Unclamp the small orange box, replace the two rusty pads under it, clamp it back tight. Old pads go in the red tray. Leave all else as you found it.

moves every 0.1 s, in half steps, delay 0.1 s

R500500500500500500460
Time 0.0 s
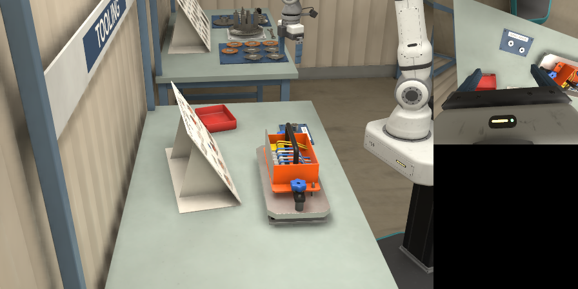C528 R563652699500600500538500407110e646569663

R499502490500502500460
R496508476500506500460
R490516445500520500460
R484526415500536500500
R480534388500558500500
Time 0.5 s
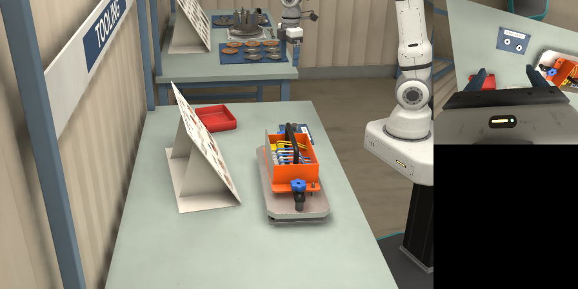C528 R561655689500600500525500403080e646569661

R477538376500576500500
R478540372498592502500
R476542370498602502500
R478546372498606500500
R477554374498606500500
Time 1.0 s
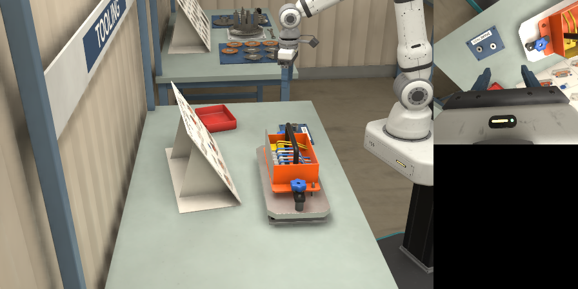C528 R556665657500600501450501413067e641569656

R477566382498600502500
R480580390498590502500
R485592413498574500500
R488600441498554500500
R494592471498532500500
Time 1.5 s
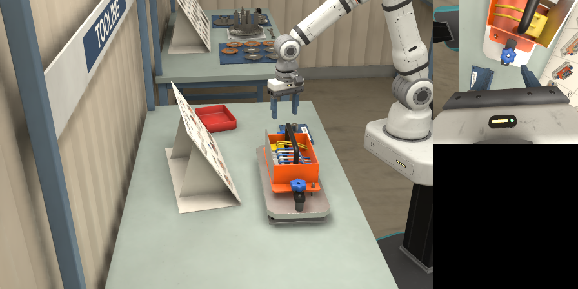C528 R551685633501600501406501467067e627574648

R497574490498514502500
R500552498
R500532500
R500516502
R500506502
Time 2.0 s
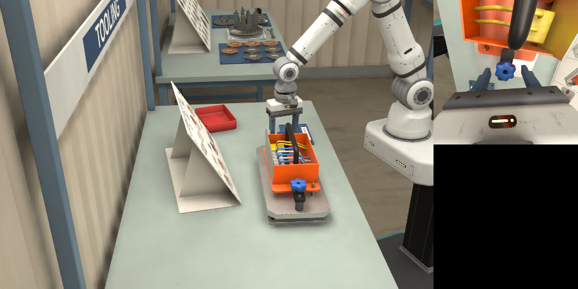C528 R551698632500600500404500473067e620577647

hold
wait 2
R502498500500500500460
R504498500500500500460
R502500500500500500460
hold
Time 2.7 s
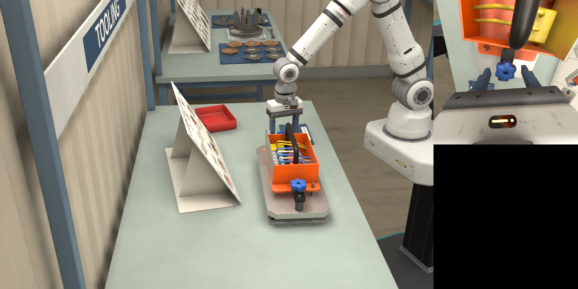C528 R551698632500600500404500473063e620577647

R500500500500500500460
R500498500500500500460
R502498500500500500460
R502498500500492500500
R502498500500452500500
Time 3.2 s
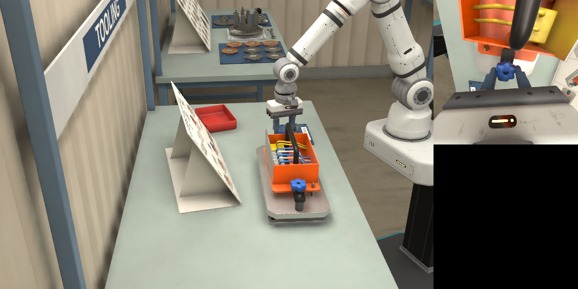C528 R551698632500600500404500472040e620577647

R502498500500406500500
R502498500502378500500
R502498500502372500500
R502498500502372500500
R502498500502372500500
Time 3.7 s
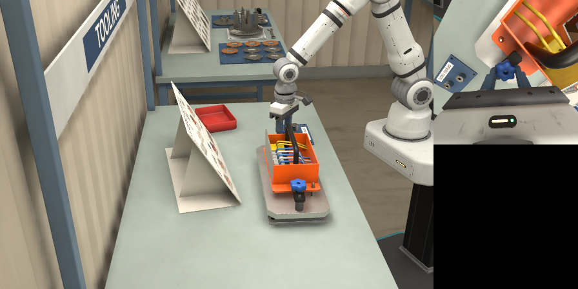C528 R551698632500600499457500410040e620577647

R502498500502372500500
R502498500502372500500
R502498502500372500500
R502498502500372502500
R502498502500372502500
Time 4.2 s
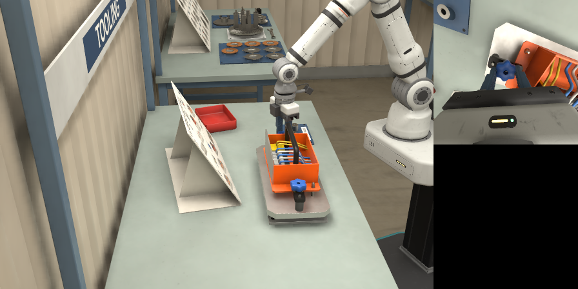C528 R551698632501600500561499421040e620577646

R502498502500372502500
R502498502500372502500
R502498502500372502500
R502498502500374502500
R502498502500374502500
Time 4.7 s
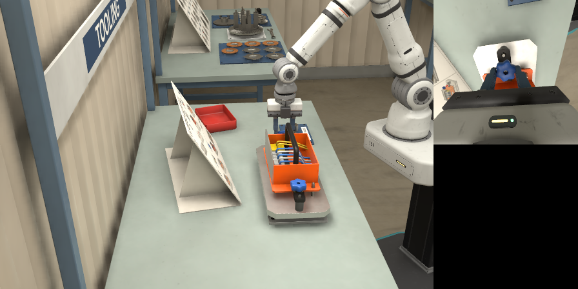C528 R551698632501600500598499519040e620577646

R500498502500372502500
R500498502500372502500
R500498502500372502500
R500498502500382502500
R500498502500422502500
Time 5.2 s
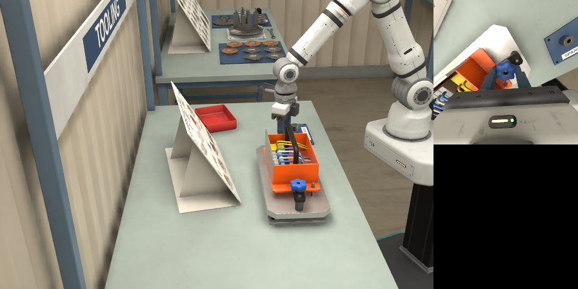C528 R551698632500600500528499596040e620577646

hold
hold
hold
R500498502500500500514
R500498502500500500509
hold
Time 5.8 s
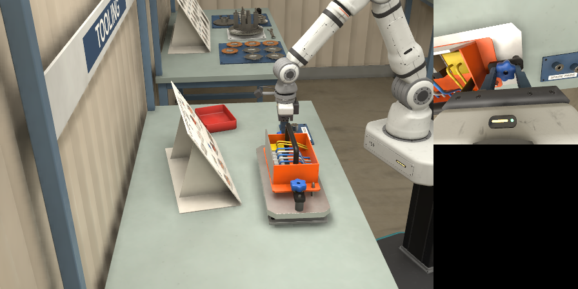C528 R551698632500600501505499600041e620577646

R500500500
hold
hold
R500500500500526502500
R500498500500574502500
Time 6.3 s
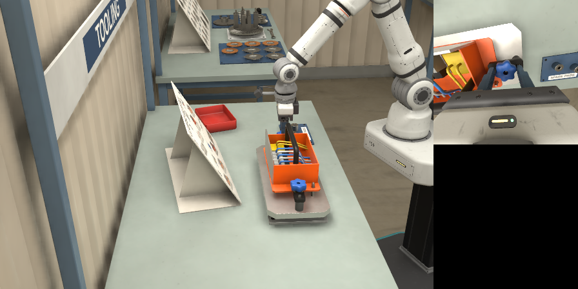C528 R551698632500600501506499600049e620577646

R502498500498612500500
R500500500498626500500
R500500502500628500500
R500500500500628500500
R500500500500628500500
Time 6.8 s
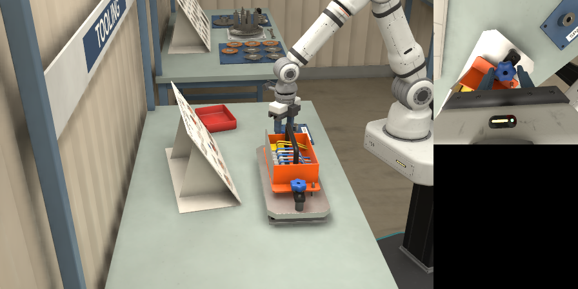C528 R551698632500600500586500552049e620577646

R500500500500628500500
R500500500500628500500
R500498500498628500500
R502498500498628500500
R500500500500628500500
